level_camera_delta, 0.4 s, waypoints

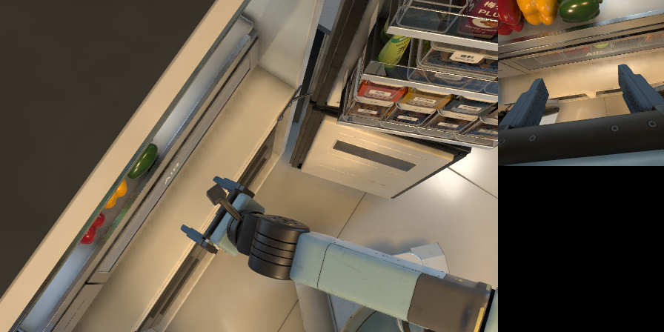R -78 1084 133, -55 76 36, 55 0 84, 94. Camera 1182, 0 98 19, 100 0 0

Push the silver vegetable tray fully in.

done
